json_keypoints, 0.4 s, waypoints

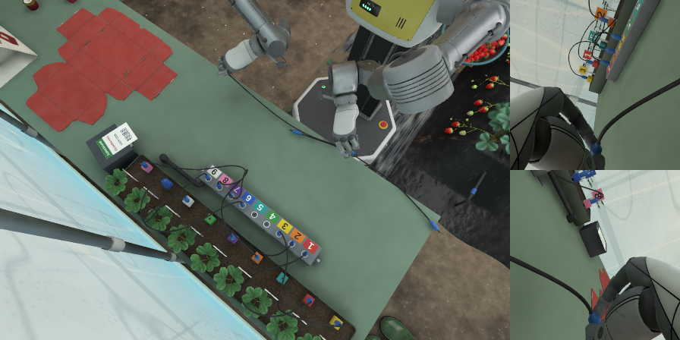R 491 -341 895, 12 -58 -80, 95 -16 26, 0, tips 18 41 122, 18 65 124, 7 49 68, -11 47 60. L 472 164 890, 8 65 -76, -91 -26 -32, 0, tips 18 -40 123, 19 -64 124, 7 -49 68, -11 -46 60. Base. Camera 932 191 1817, -23 -23 -95, -63 78 -3
{"right": {"points": [476.2, -271.3, 991.6, 481.0, -339.6, 892.5, 500.0, -342.9, 897.7], "thumb": [18.1, 40.8, 121.9], "index": [18.4, 64.9, 123.7], "middle": [7.2, 48.6, 67.5], "ring": [-10.9, 47.0, 60.1]}, "left": {"points": [461.7, 86.5, 980.8, 462.6, 161.4, 886.6, 480.8, 166.7, 893.0], "thumb": [17.9, -40.4, 122.6], "index": [18.6, -64.1, 123.7], "middle": [7.1, -48.8, 67.7], "ring": [-11.1, -46.5, 60.3]}, "base": [0.0, 0.0, 0.000]}

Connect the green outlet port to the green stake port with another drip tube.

{"right": {"points": [540.6, -269.0, 1092.1, 549.4, -310.6, 979.4, 568.1, -315.4, 984.4], "thumb": [19.1, 52.7, 116.9], "index": [20.4, 53.1, 118.8], "middle": [7.2, 48.6, 67.1], "ring": [-10.9, 47.2, 60.1]}, "left": {"points": [507.3, 96.2, 1075.5, 515.8, 152.4, 969.4, 531.6, 161.7, 977.4], "thumb": [19.9, -54.4, 117.7], "index": [21.5, -51.2, 117.8], "middle": [7.1, -49.4, 66.1], "ring": [-11.0, -47.2, 59.7]}, "base": [-0.3, 0.1, 0.000]}
